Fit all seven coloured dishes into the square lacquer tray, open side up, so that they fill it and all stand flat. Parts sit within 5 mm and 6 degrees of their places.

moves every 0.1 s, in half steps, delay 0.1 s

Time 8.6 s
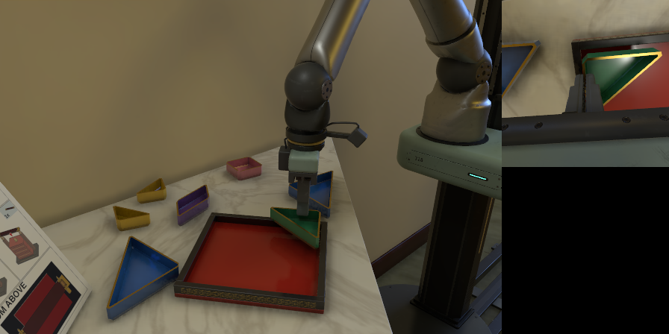C523 R519596429500600500482500402002e563476479

R501516502
R501512502
R500510500
hold
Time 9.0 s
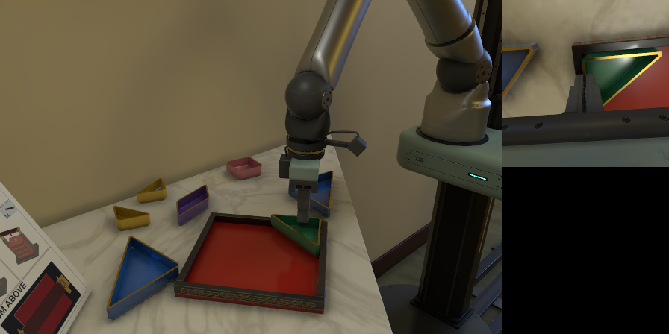C523 R519600430500600500482500402002e562477478

hold
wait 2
R500502498500500500513
hold
hold
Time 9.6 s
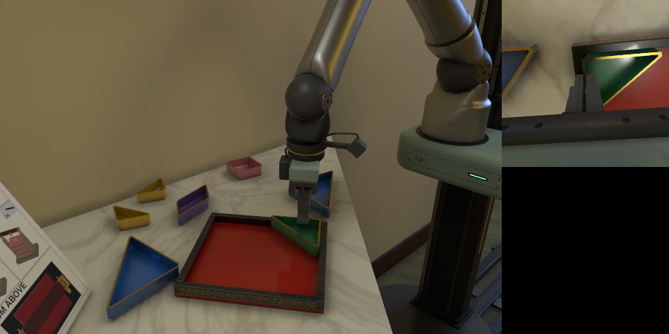C523 R519601430500600500482500402013e561478477

hold
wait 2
R500482502
R495466503500504500500
R477456511500522500500e517484508
